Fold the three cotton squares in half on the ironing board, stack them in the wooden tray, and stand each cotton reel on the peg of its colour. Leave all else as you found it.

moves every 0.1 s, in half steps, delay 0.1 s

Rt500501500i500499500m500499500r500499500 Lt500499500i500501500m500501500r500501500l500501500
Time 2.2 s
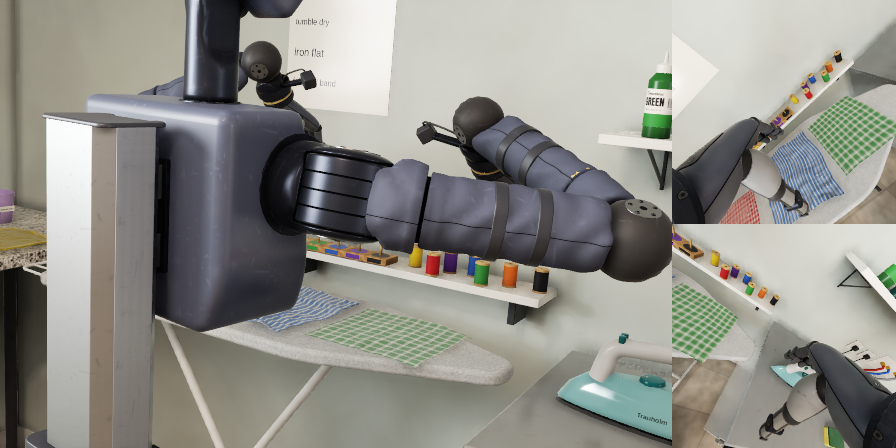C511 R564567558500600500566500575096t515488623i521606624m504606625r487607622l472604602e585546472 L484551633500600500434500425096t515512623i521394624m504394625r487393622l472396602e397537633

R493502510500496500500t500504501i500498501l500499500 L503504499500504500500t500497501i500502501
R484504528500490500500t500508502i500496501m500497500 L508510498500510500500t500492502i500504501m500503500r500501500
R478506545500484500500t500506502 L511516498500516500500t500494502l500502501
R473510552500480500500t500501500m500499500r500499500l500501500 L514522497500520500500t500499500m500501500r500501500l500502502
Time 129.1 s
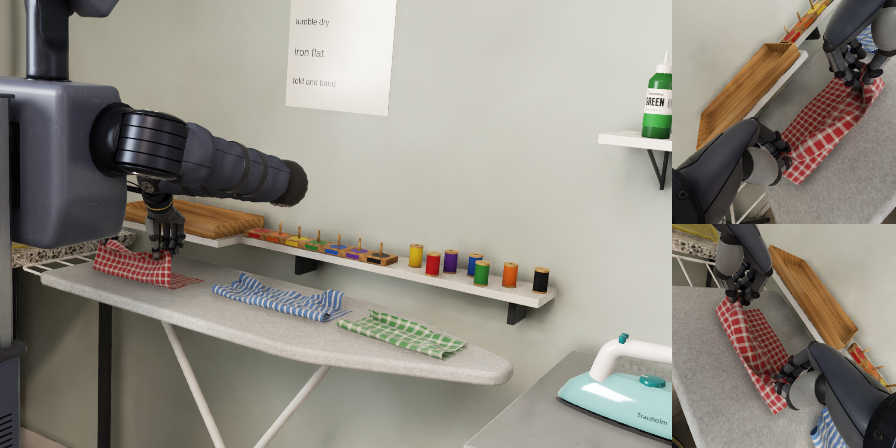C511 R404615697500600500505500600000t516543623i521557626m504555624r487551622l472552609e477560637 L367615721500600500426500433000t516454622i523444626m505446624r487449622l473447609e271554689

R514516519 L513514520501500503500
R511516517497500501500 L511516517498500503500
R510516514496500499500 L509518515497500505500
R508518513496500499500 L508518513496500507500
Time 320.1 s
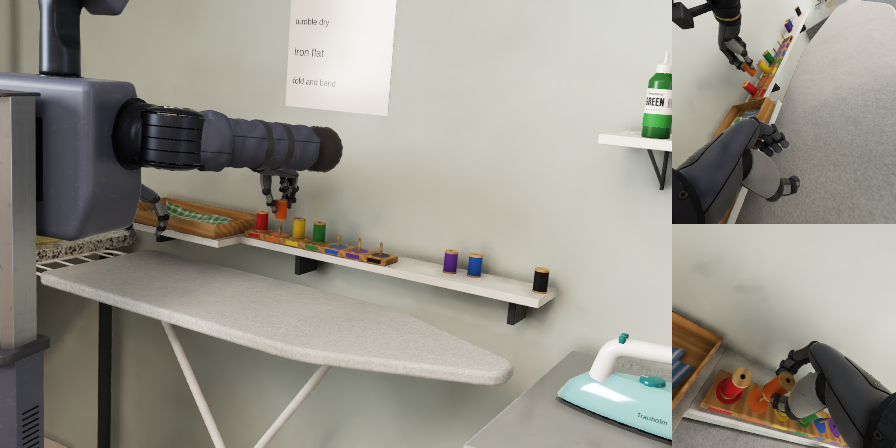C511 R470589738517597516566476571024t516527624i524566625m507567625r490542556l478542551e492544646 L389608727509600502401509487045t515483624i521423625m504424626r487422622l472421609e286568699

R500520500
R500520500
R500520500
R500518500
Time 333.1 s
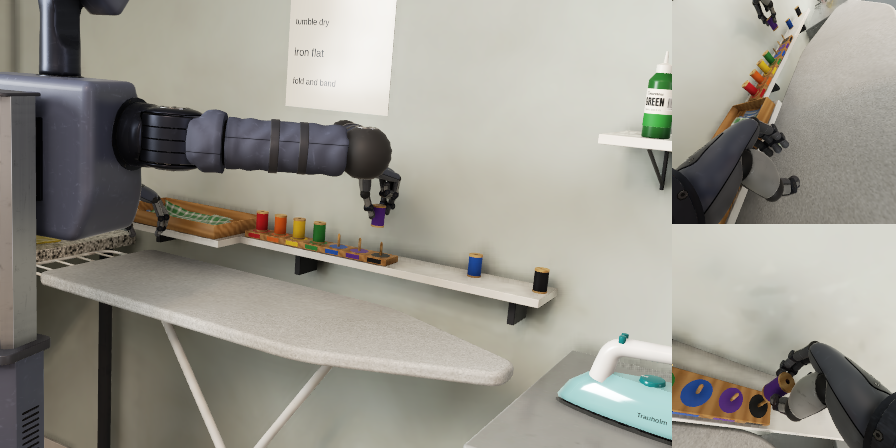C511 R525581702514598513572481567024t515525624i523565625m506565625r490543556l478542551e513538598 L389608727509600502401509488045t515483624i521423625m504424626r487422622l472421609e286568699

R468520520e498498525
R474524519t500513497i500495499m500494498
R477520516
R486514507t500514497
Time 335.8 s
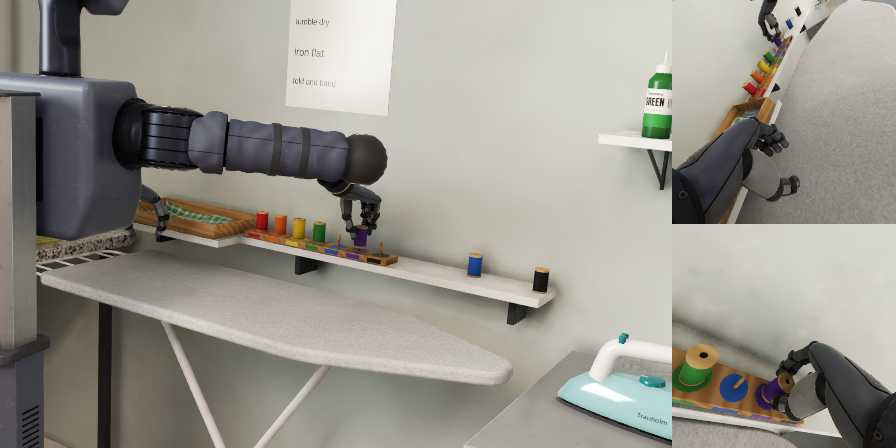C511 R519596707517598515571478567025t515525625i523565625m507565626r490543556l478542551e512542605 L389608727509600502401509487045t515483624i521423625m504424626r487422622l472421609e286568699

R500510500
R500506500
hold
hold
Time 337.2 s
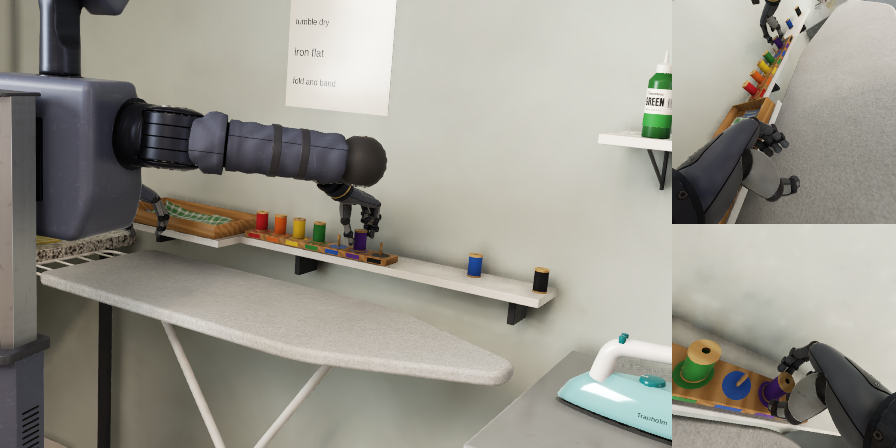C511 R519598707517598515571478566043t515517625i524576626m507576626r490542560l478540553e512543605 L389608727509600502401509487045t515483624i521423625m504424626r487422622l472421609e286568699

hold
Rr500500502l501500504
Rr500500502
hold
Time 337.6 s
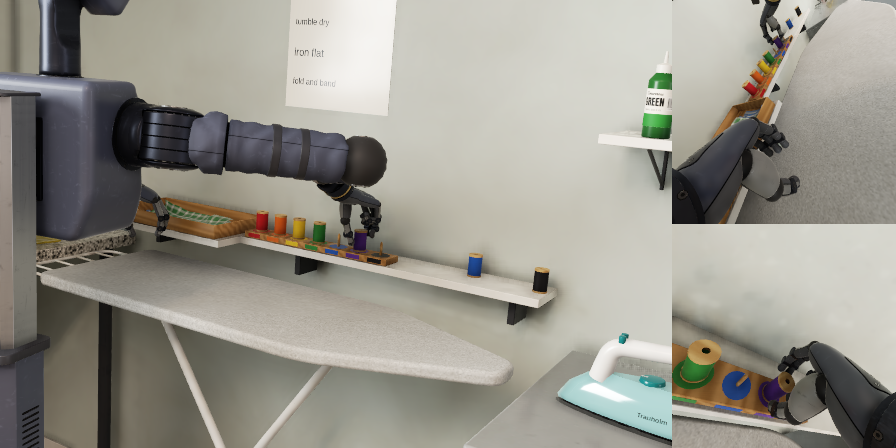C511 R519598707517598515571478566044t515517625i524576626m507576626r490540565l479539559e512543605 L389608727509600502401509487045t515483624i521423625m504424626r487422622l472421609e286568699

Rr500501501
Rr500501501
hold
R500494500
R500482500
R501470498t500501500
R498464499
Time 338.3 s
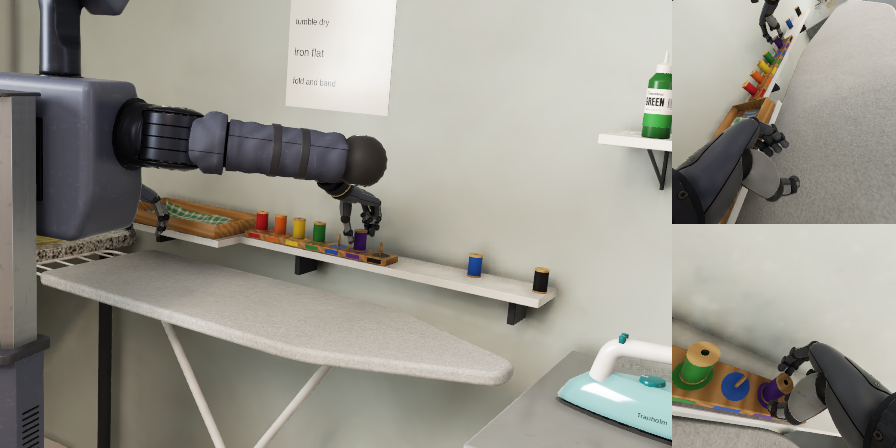C511 R519595707517597515571478566044t515517625i524576626m507576626r490540566l479539560e512542605 L389608727509600502401509487045t515483624i521423626m504424626r487422622l472421609e286568699

R499462497
R502462497
R506466494
R510472492
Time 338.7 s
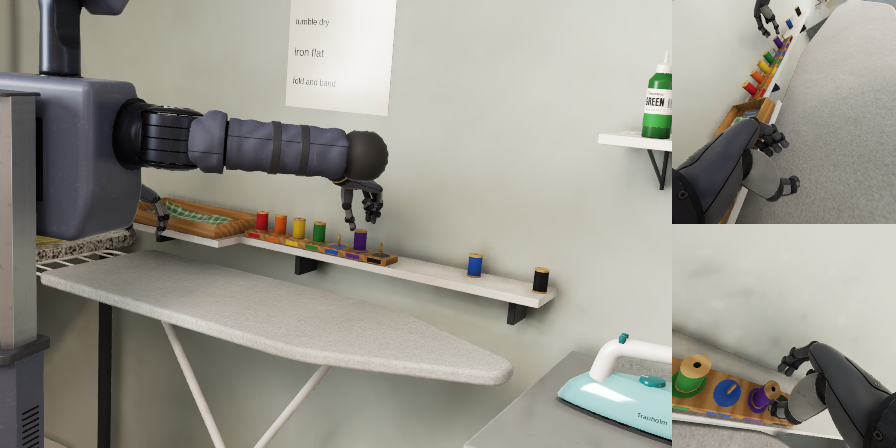C511 R519588706517598515571478566044t515517625i524576626m507576626r490540566l479539560e512540604 L389608727509600502401509487045t515483624i521423625m504424626r487422622l472421609e286568699

R508482491
hold
hold
hold
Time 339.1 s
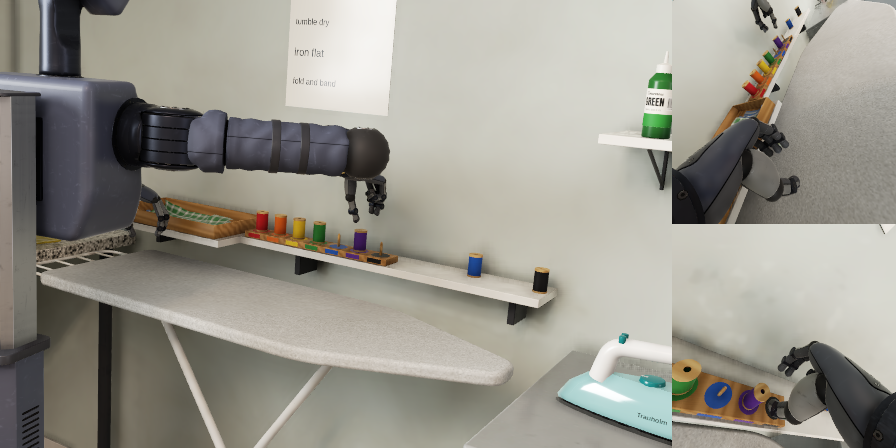C511 R521584705517597515571478566044t515517625i524576626m507576626r490540566l479539560e513539602 L389608727509600502401509488045t515483624i521423625m504424626r487422622l472421609e286568699

R515500495500508500500
R532498487501516498500
R544498483501520498500
R548500481501522498500
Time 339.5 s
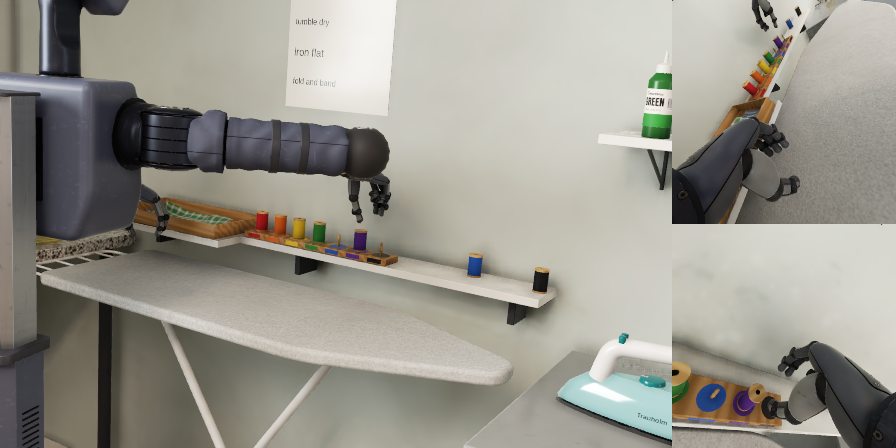C511 R525583703518597514576477561044t515517625i524576626m507576626r490540566l479539560e513539601 L389608727509600502401509487045t515483624i521423625m504424626r487422622l472421609e286568699

R554500480501524498500
R557500478501526498500
R561500475502528497500
R562500474502528497500
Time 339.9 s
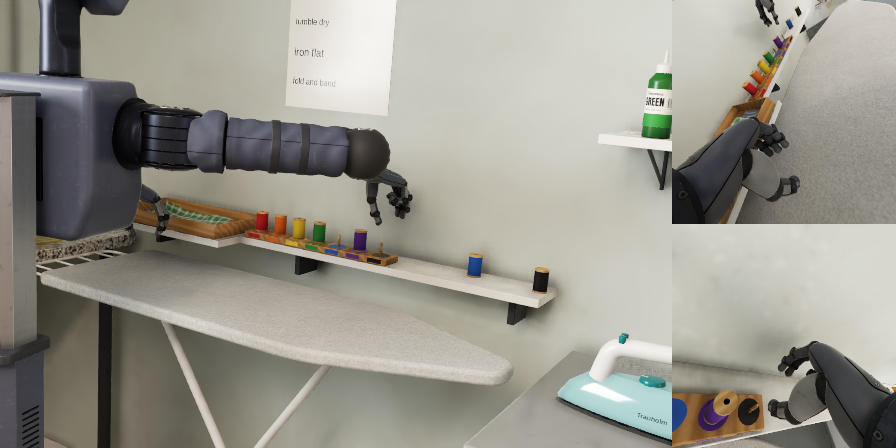C511 R536583699521597511585476547044t515517625i524576626m507576626r490540566l479539560e513539601 L389608727509600502401509487045t515483624i521423625m504424626r487422622l472421609e286568699

R564500475501524498500
R564500475499522497500
R564500475499522497500
R564498475501520498500e500496500
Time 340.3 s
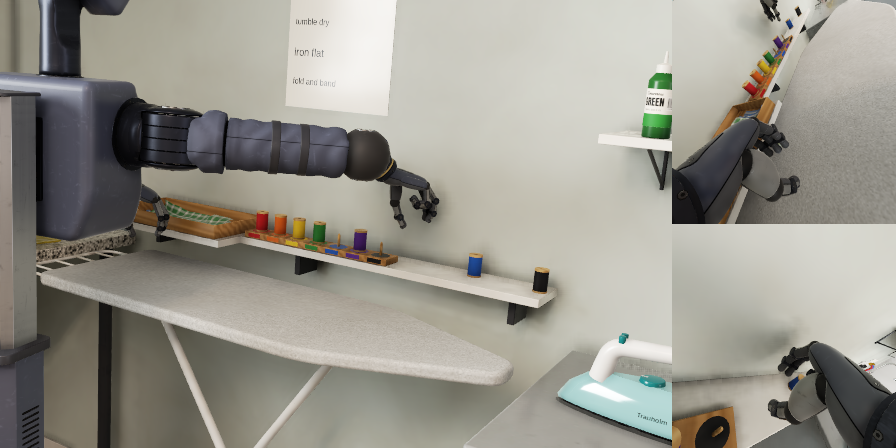C511 R550584693525597508592474530044t515517625i524576626m507576626r490540566l479539560e513540601 L389608727509600502401509487045t515483624i521423625m504424626r487422622l472421609e286568699

R561498475501516498500e500494500
R560498474501512498500e501496498
R557502475501508498500
R554500476501506498500
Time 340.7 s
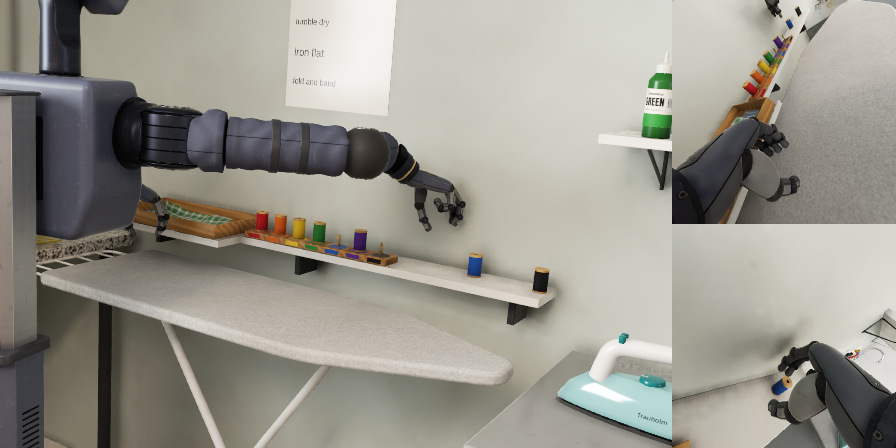C511 R564583688526596505595473518044t515517625i524576626m507576626r490540566l479539560e513539601 L389608727509600502401509487045t515483624i521423625m504424626r487422622l472421609e286568699

R550502478
R546510480
R540520483
R534530484
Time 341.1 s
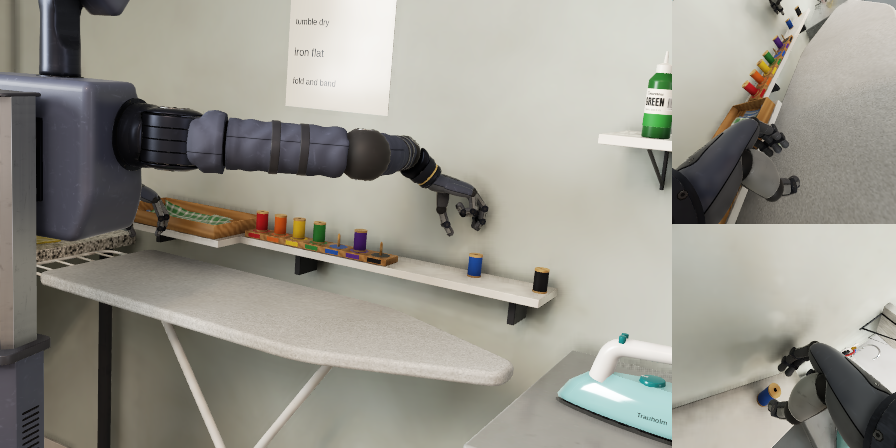C511 R576585682527596505595473515044t515517625i524576626m507576626r490540566l479539560e513540599 L389608727509600502401509488045t515483624i521423625m504424626r487422622l472421609e286568699

R528532487
R521526490
R512514493
R504504498
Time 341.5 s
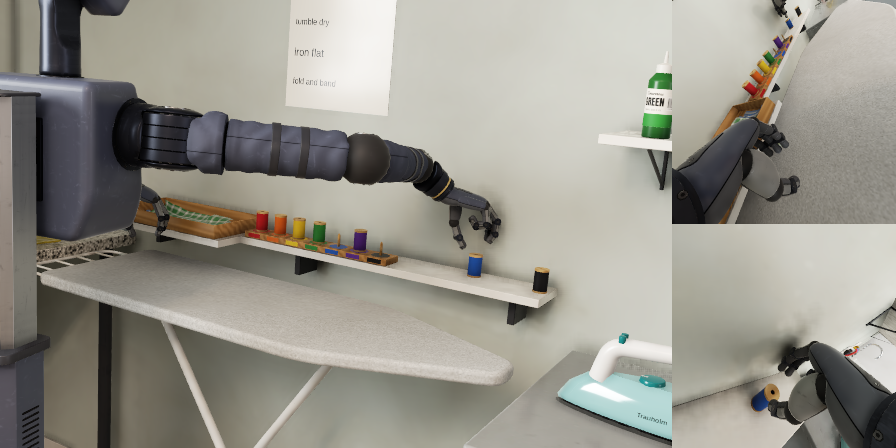C511 R582591680527596505595473516044t515517625i524576626m507576626r490540566l479539560e513541600 L389608727509600502401509487045t515483624i521423626m504424626r487422622l472421609e286568699

hold
hold
hold
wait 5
R501510498
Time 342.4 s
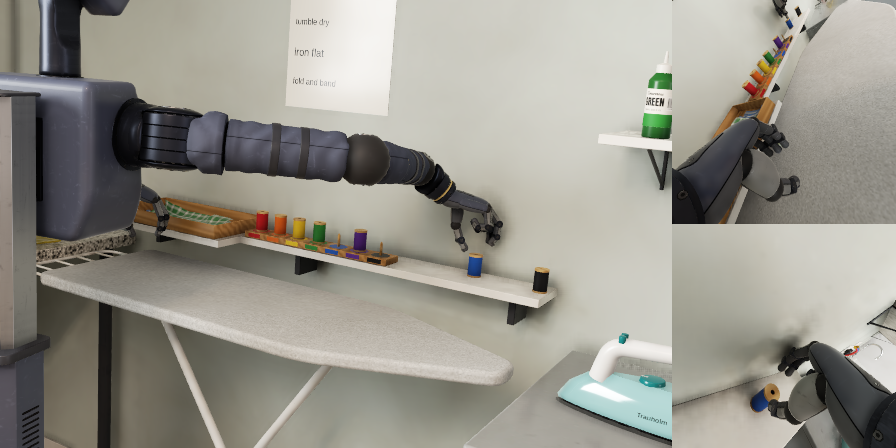C511 R582592679527596505595473515044t515517625i524576626m507576626r490540566l479539560e513542600 L389608727509600502401509487045t515483624i521423625m504424626r487422622l472421609e286568699

R499522497
R499532497
R500536500
R500534500
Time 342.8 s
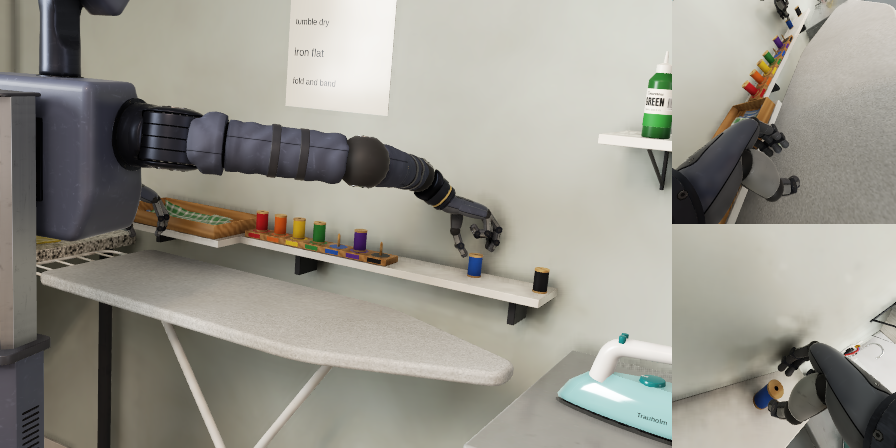C511 R582597679527596505595473515044t515517625i524576626m507576626r490540566l479539560e513543600 L389608727509600502401509488045t515483624i521423625m504424626r487422622l472421609e286568699

R500528500
R500514500
hold
hold
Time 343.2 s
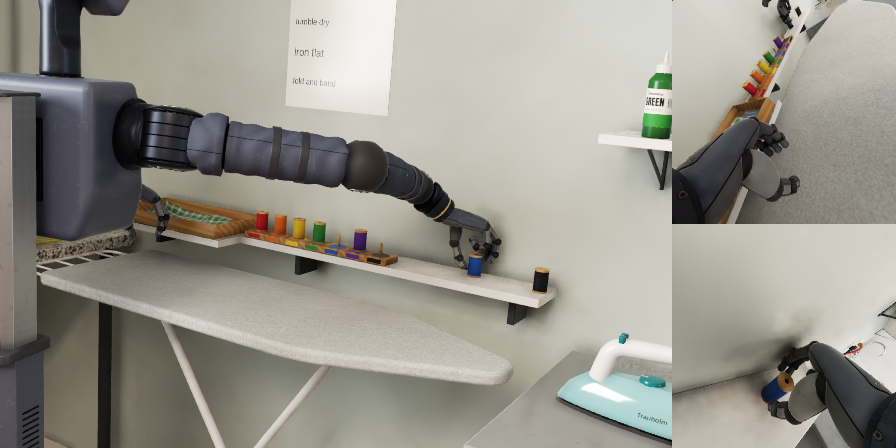C511 R582602679527596505595473515044t515517625i524576626m507576626r490540566l479539560e512545601 L389608727509600502401509487045t515483624i521423625m504424626r487422622l472421609e286568699

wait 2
Rt500506500i500495500m500494500
hold
Rt500506500i500495500m500494500
Rt500505500i500494500m500494500
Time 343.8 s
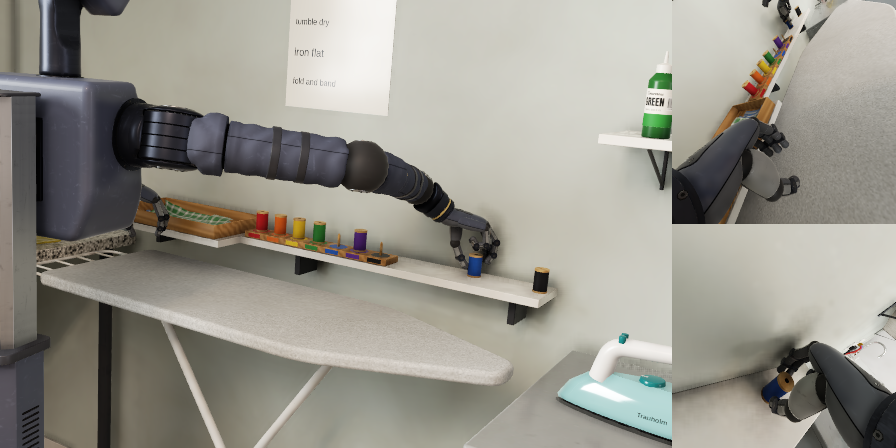C511 R582601679527596505595473515034t515522625i524572626m507571626r490540566l479539560e512545601 L389608727509600502401509487045t515483624i521423626m504424626r487422622l472421609e286568699

Rt500506500i500495500m500494500
Rt500506500i500494500m500494500
Rt500503499i500499500m499498499
Rt500508498i499497499m499496498r500500499l500500499
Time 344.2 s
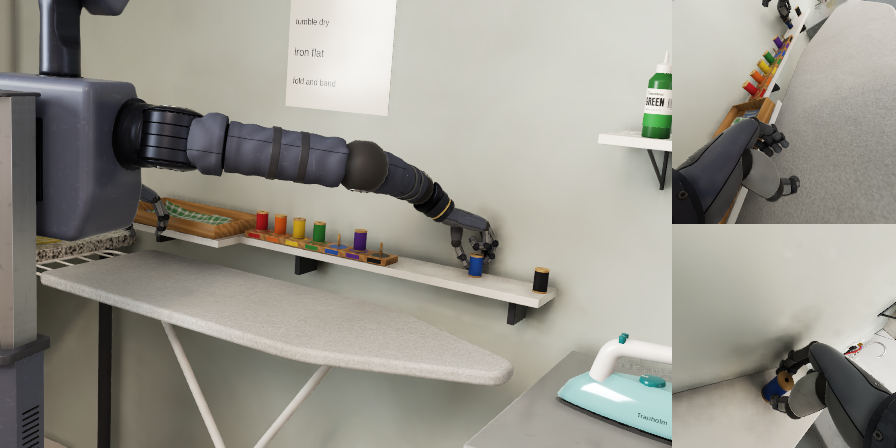C511 R582601679527596505595473515026t515525625i524567626m507567627r490540566l479539560e512545601 L389608727509600502401509487045t515483624i521423625m504424626r487422622l472421609e286568699

Rt501514496i499495498m499493497r500500497l500500497
Rt501517495i499493498m500492497
Rt501516496r500500497l501500497
Ri499493498m500491497r500500497
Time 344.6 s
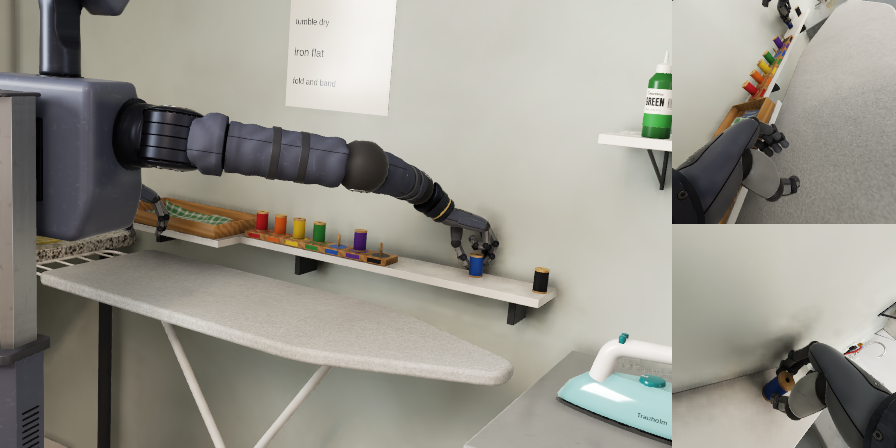C511 R582601679527596505595473515024t515527624i524566625m506566626r490540563l479539557e512545601 L389608727509600502401509487045t515483624i521423626m504424626r487422622l472421609e286568699

Rt500511498i499495499m500493498l501501498
Rt500511497r500500497l500500498
Rm500494498l500500498
R500494500r500501497l500500498
R500482500
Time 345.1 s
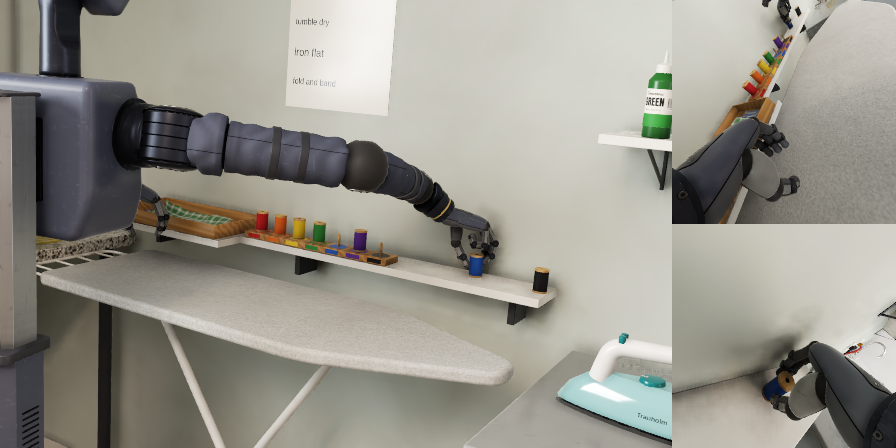C511 R582601679527596505595473515025t515526625i523566625m506566626r490540559l479540554e512545601 L389608727509600502401509487045t515483624i521423625m504424626r487422622l472421609e286568699

R498470499r500501498l500501498
R498462499
R498456499
R498452499r499501499l500501499
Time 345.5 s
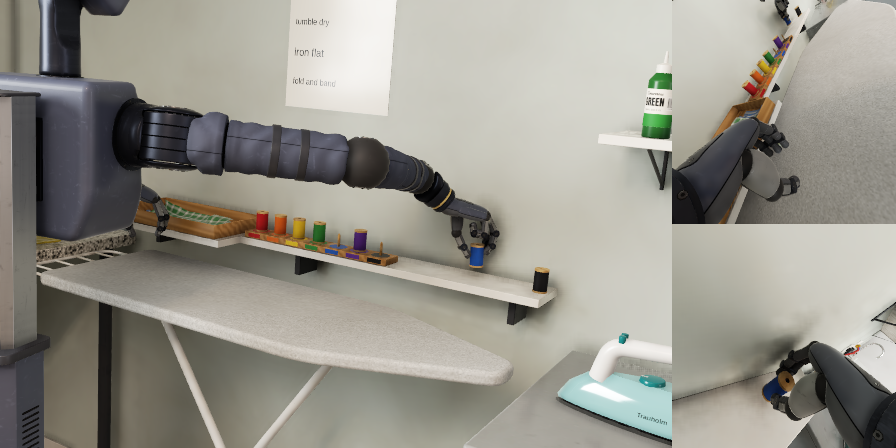C511 R582595679527596505595473516025t515526624i523566625m506566626r490541557l478541552e513543600 L389608727509600502401509487045t515483624i521423626m504424626r487422622l472421609e286568699

R494452498
R489460498
R480468501498498499500
R466476509499494502500
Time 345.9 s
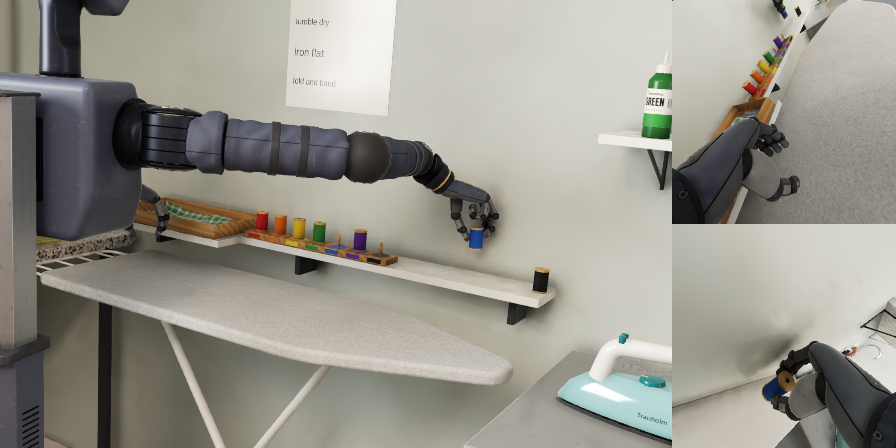C511 R580585679527596505595473516025t515526624i523566625m506566626r490542556l478542551e513540598 L389608727509600502401509487045t515483624i521423625m504424626r487422622l472421609e286568699

R449482519499490502500
R438488526499486502500
R433492530499484502500
R434494529501484503500
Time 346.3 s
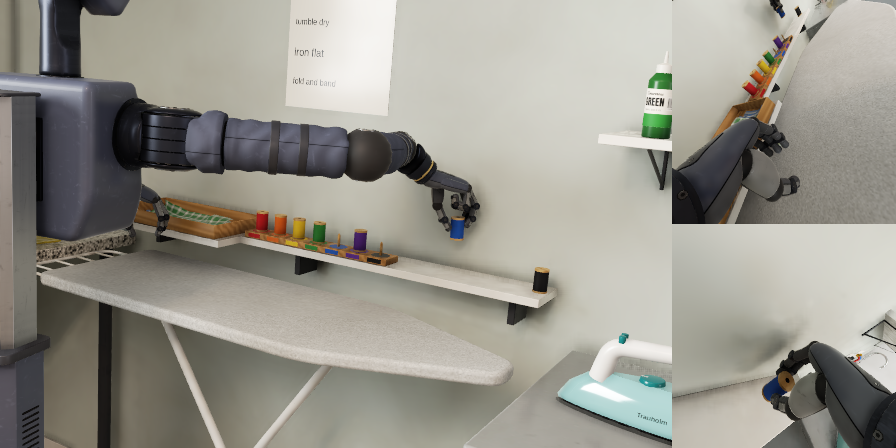C511 R569582683526596506593473524025t515526624i523566625m506566626r490542556l478542551e513539596 L389608727508600502401509487045t515483624i521423625m504424626r487422622l472421609e286568699

R437498528501484503500e501492498
R438500526499484502500
R437498528498482503500
R435500527498480503500
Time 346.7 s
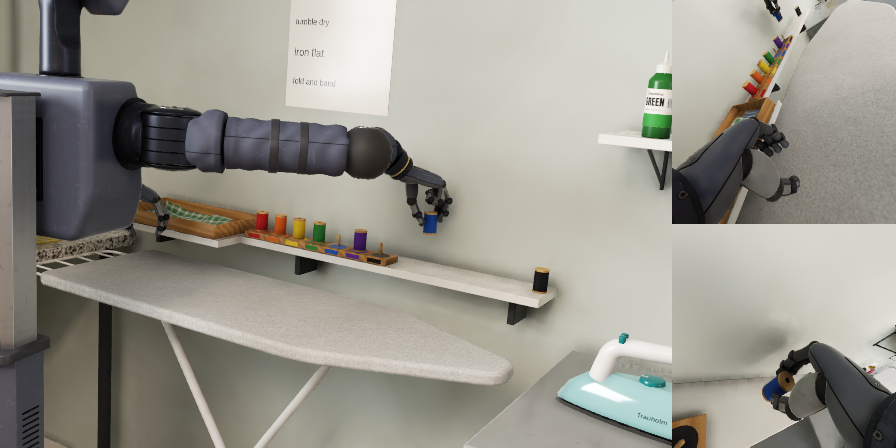C511 R555581690524597509590475536025t515526624i523566625m506566626r490542556l478542551e513538595 L389608727508600502401509488045t515483624i521423625m504424626r487422622l472421609e286568699

R434500529499480502500
R437500528499480502500
R438500529499480504500
R438500529499482504500
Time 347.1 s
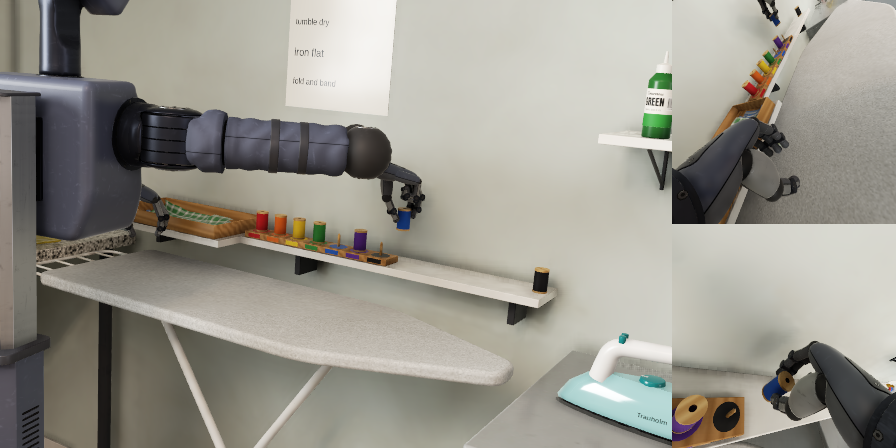C511 R540581696521597511584477549025t515526624i523566625m506566626r490542556l478542551e513538597 L389608727509600502401509487045t515483624i521423625m504424626r487422622l472421609e286568699

R439500527499484502500
R442500527499484502500
R444500528499486502500
R448500526499488502500
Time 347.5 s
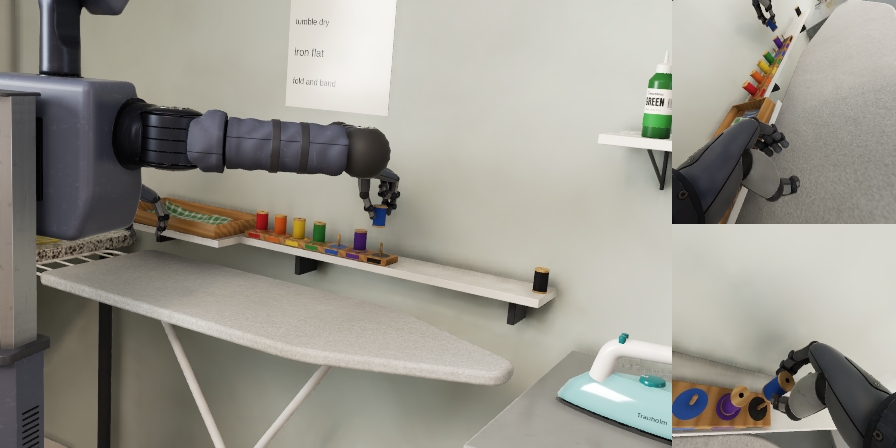C511 R525581703517598513577478560025t515526624i523566625m506566626r490542556l478542551e513538602 L389608727509600502401509488045t515483624i521423625m504424626r487422622l472421609e286568699

R450500525499492502500
R456498524499494502500e496494528
R458500525e495494530
R461502523e494500527
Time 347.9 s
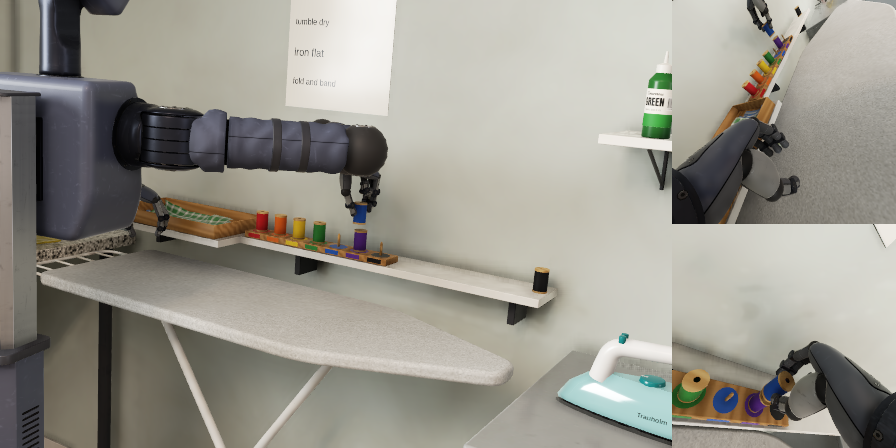C511 R517581708516598513574480564025t515526624i523566625m506566626r490542556l478542551e512538606 L389608727508600502401509487045t515483624i521423626m504424626r487422622l472421609e286568699

R465510520e494502527
R469518518
R476522515
R479522515
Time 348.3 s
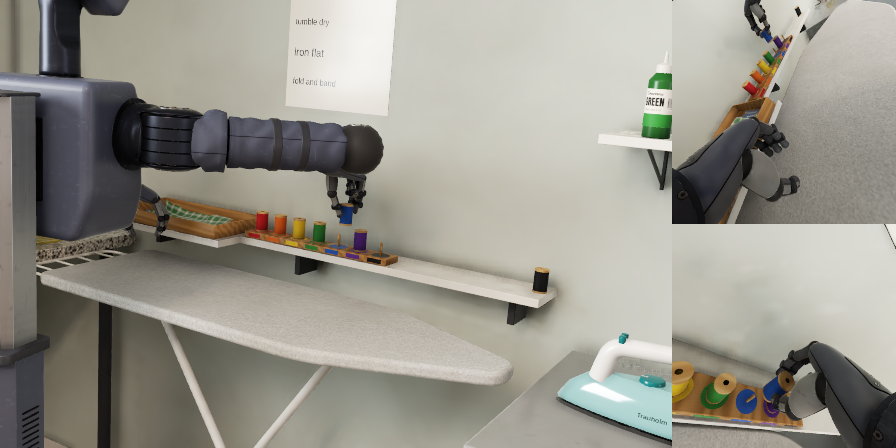C511 R508585713516598513574480564025t515526624i523566625m506566626r490542556l478542551e510539614 L389608727509600502401509487045t515483624i521423625m504424626r487422622l472421609e286568699

R483516511
hold
hold
hold
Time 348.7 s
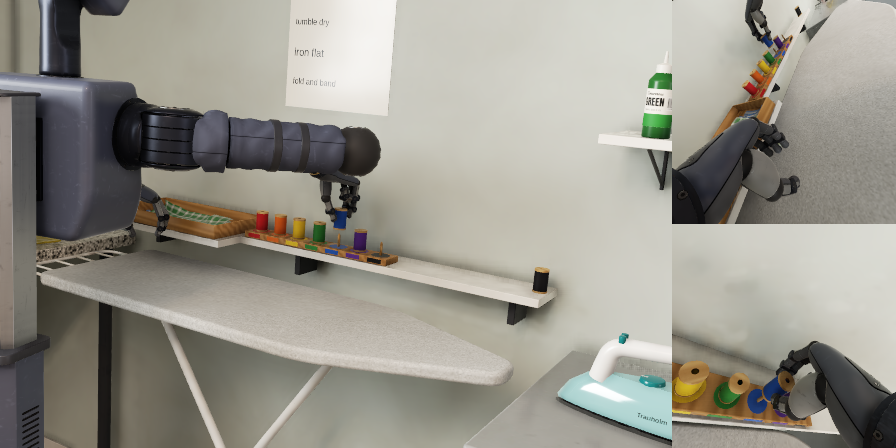C511 R506587714516598513574480564025t515526624i523566625m506566626r490542556l478542551e510540616 L389608727509600502401509487045t515483624i521423625m504424626r487422622l472421609e286568699

hold
hold
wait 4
R498500499502500497500
R498502499503498495500
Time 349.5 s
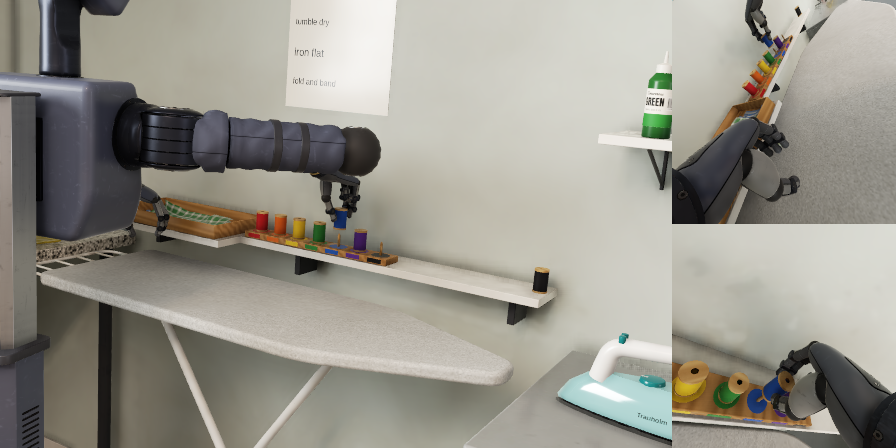C511 R506587714516598513574479564025t515526624i523566625m506566626r490542556l478542551e510540616 L389608727509600502401509487045t515483624i521423625m504424626r487422622l472421609e286568699

R498504499
R498508499502500497500
R500512500
R500518500
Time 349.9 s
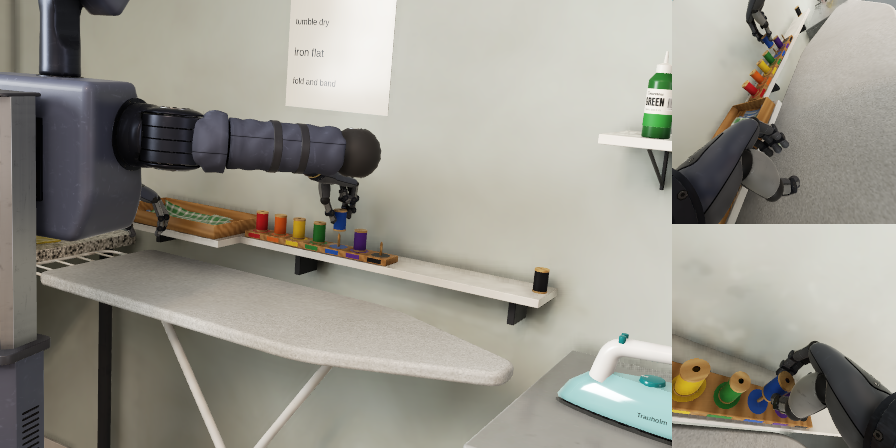C511 R506588714519597515573476564025t515526624i523566625m506566626r490542556l478542551e510540616 L389608727509600502401509487045t515483624i521423626m504424626r487422622l472421609e286568699

R500520500
R500520500
R500518500
R498520499
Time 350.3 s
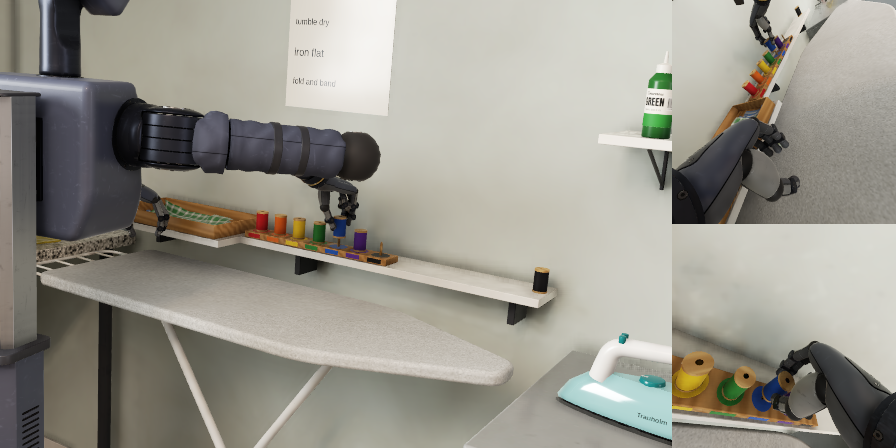C511 R506593714519597515573476564025t515526624i523566625m506566626r490542556l478542551e509542616 L389608727509600502401509487045t515483624i521423625m504424626r487422622l472421609e286568699

R498518499
R500516500
R500514500
R500510500
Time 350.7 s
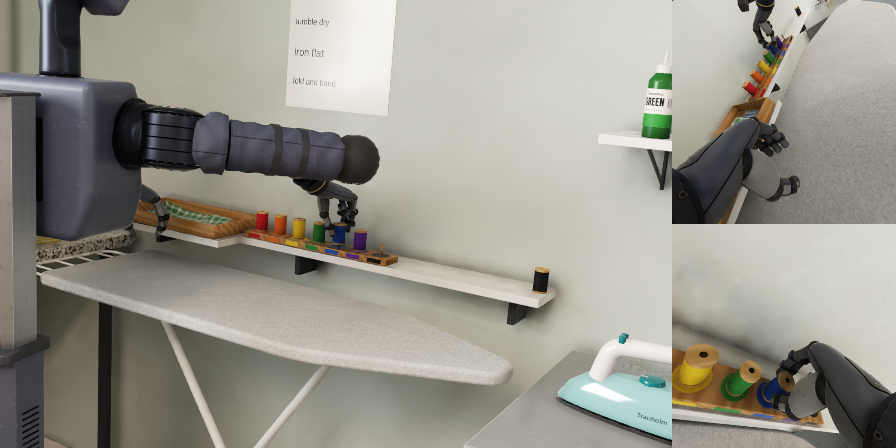C511 R506596714519597515573476564025t515526624i523566625m506566626r490542556l478542551e509544616 L389608727509600502401509487045t515483624i521423625m504424626r487422622l472421609e286568699

R500506500
hold
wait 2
Rt500506499i500498500m500497499
Rt500501500i500499500m500499500
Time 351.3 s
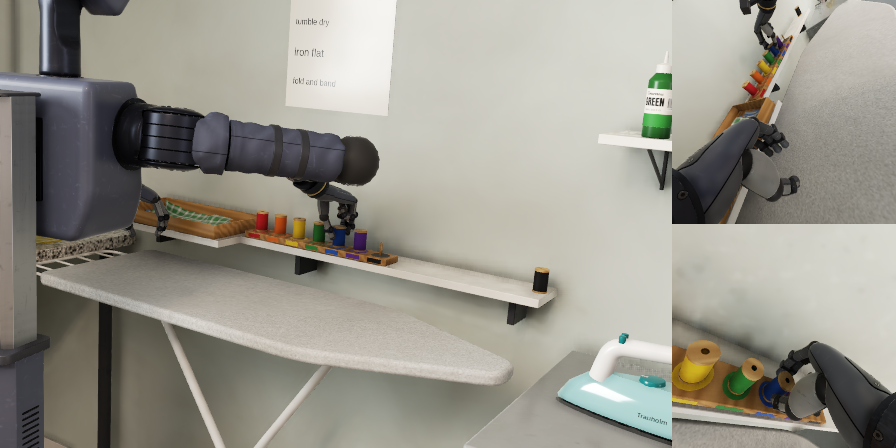C511 R506598714519597515573476564025t515526625i524566625m506567626r490542556l478542551e509544616 L389608727509600502401509487045t515483624i521423625m504424626r487422622l472421609e286568699

Rt500498500i500501500m500501500
Rt500497500i500503500m500503500
Rt500497500i500504500m500504500
Rt500493500i500508500m500508500r500499502l500499501
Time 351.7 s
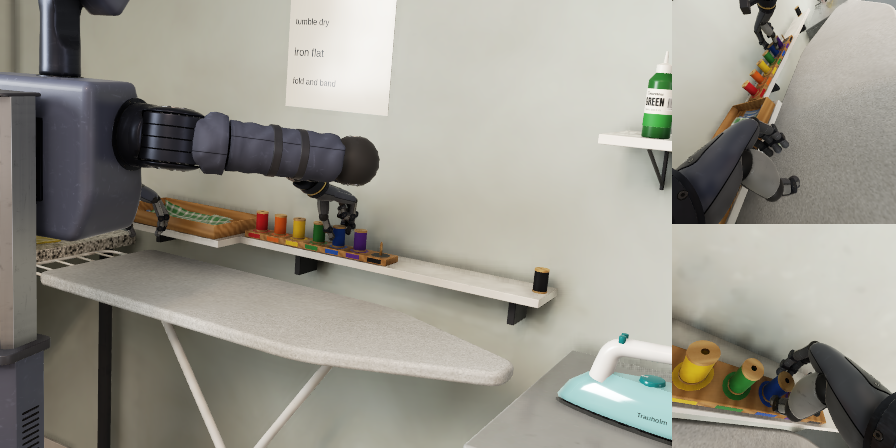C511 R506597714519597515573476564031t515523625i524569626m506570626r490542556l478542551e509544616 L389608727509600502401509487045t515483624i521423625m504424626r487422622l472421609e286568699

Rr501497503l501497503
Rr500499506l501498505
Ri500502500r500500504
Rr500500503l500500502
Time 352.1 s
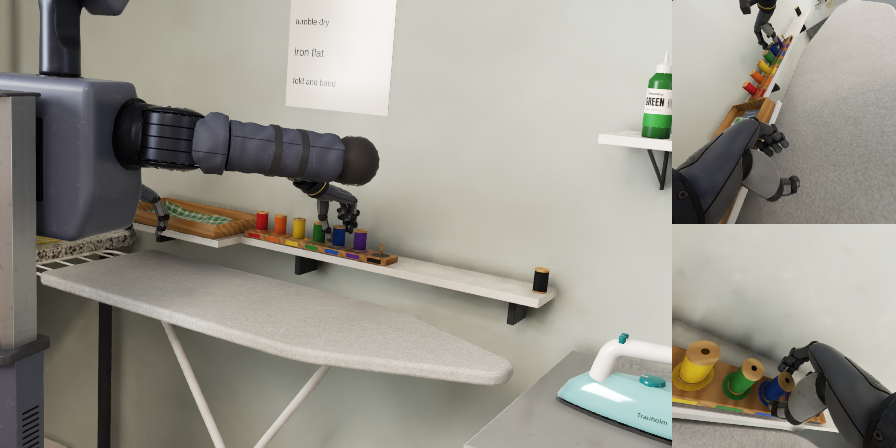C511 R506597714519597515573476564043t515517625i524576626m506576626r490540561l479539555e509544616 L389608727509600502401509487045t515483624i521423625m504424626r487422622l472421609e286568699

Rr500500502l500500502
Rr500500502
Rr500500502l501500502
Rr500500502
Rr500500502l500500502
hold
Rl500500501
R500492500
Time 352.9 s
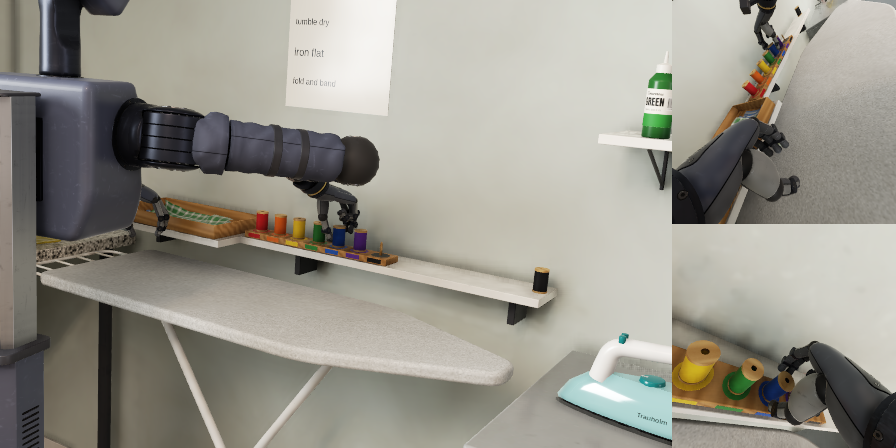C511 R506597714519597515573476564044t515517625i524576626m506576626r490540566l478539559e509544616 L389608727509600502401509487045t515483624i521423625m504424626r487422622l472421609e286568699

R498482499
R498472499
R501464498
R503460499
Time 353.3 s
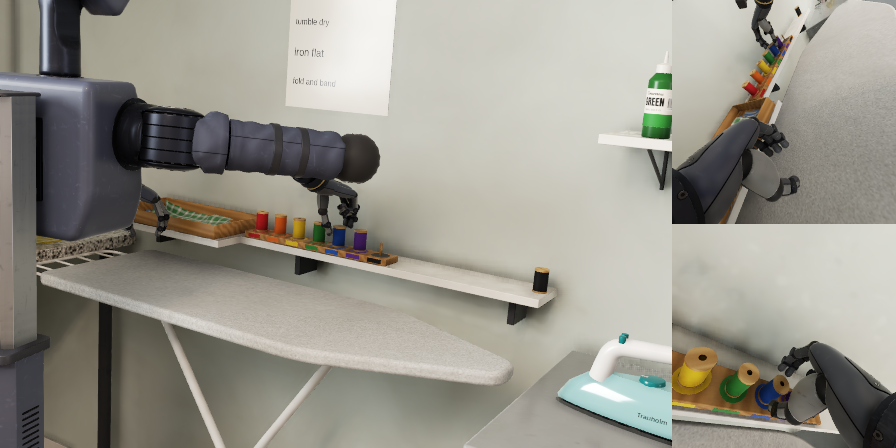C511 R506593714519597515573476564044t515517625i524576626m506576626r490540566l478539560e509543616 L389608727509600502401509487045t515483624i521423625m504424626r487422622l472421609e286568699

R504462498
R507466493
R509472489
R508482491
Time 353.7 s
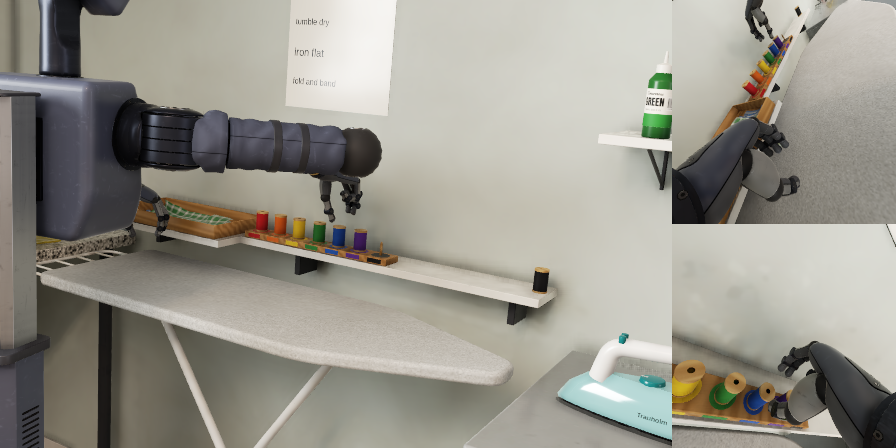C511 R507585713519597515573476564044t515517625i524576626m506576626r490540566l478539560e510540615 L389608727509600502401509487045t515483624i521423625m504424626r487422622l472421609e286568699

hold
R500498500
hold
hold
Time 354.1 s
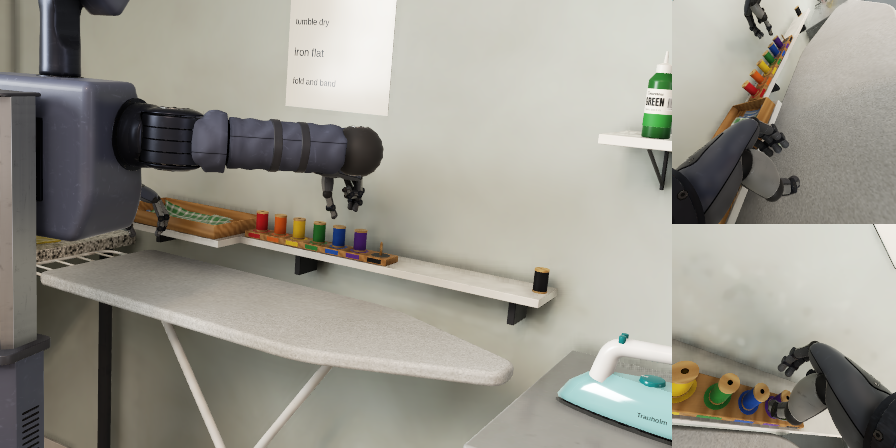C511 R508584712519597515573476564044t515517625i524576626m506576626r490540566l478539560e510539613 L389608727509600502401509487045t515483624i521423625m504424626r487422622l472421609e286568699

R514500490500504500500
R529500481500508500500
R540500476501510498500
R544500473501510498500
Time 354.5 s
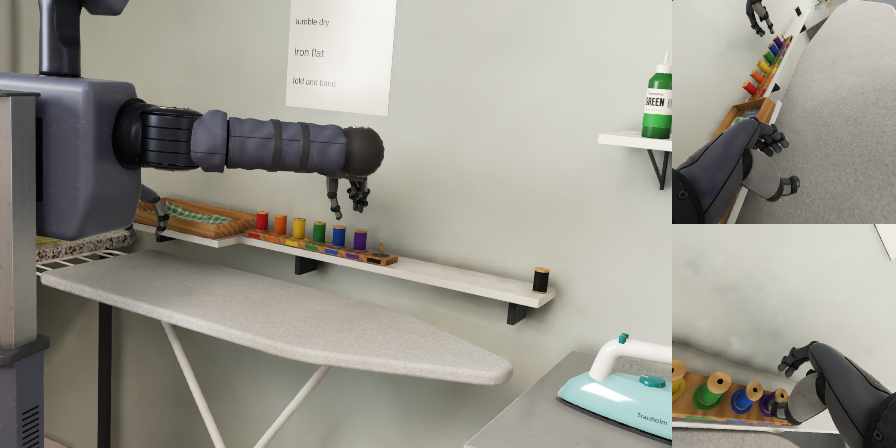C511 R512583710520597515575476561044t515517625i524576626m506576626r490540566l478539560e511539611 L389608727509600502401509487045t515483624i521423625m504424626r487422622l472421609e286568699

R547500471501510498500
R548498469501512498500
R552498467500512500500
R555500467500512500500
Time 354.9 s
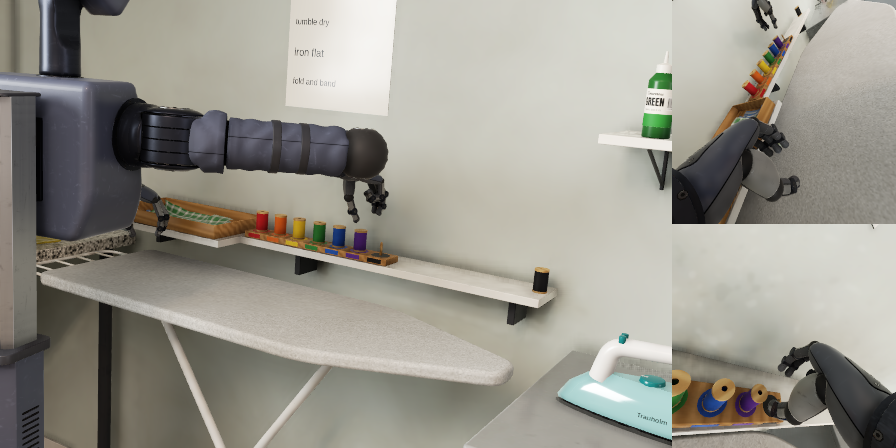C511 R523583703522597514580474554044t515517625i524576626m506576626r490540566l478539560e512539605 L389608727509600502401509487045t515483624i521423625m504424626r487422622l472421609e286568699

R559502464501514498500
R562500464501514498500
R563500462501514498500
R563500462501514498500
